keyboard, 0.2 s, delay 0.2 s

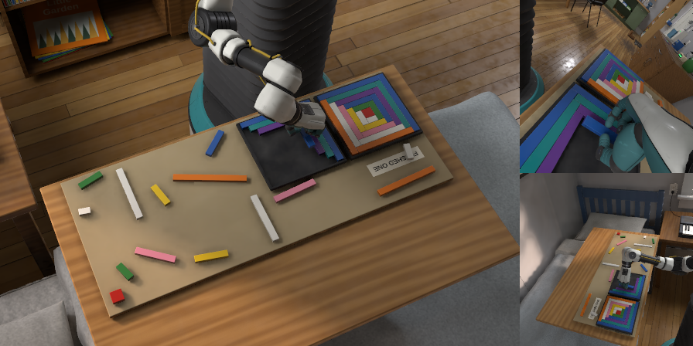R 176 1517 1025, -1 100 1, 91 0 42, 5, tips 18 32 107, 18 59 108, 7 45 62, -10 42 56, -22 42 51. Base. Camera 1563, 4 86 51, 100 -4 0

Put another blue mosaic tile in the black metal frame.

> f6 x5
